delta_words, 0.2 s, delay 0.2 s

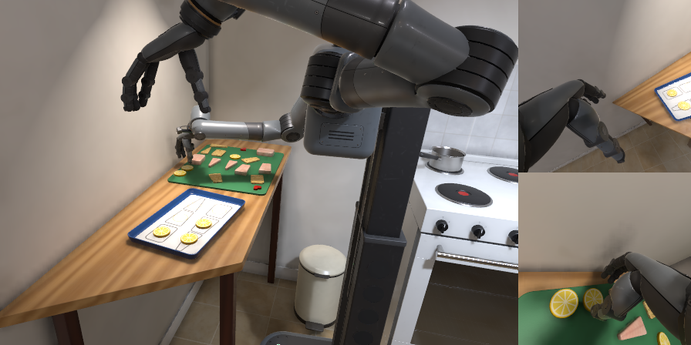R -283 540 1377, 0 100 0, -61 1 79, 55, tips 17 11 124, 27 83 124, 6 83 125, -13 40 66. L -145 138 604, 1 100 0, 99 -1 -15, 96, tips 17 13 122, 29 -106 123, 6 -107 125, -18 -107 121. Base. Camera 603, 2 40 92, 100 -5 0

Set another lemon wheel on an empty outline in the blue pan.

R right 6 down 24 away 3 tipright 1 open 1t500500500m500499500r500500500 L right 0 tipaway 0 B500500500
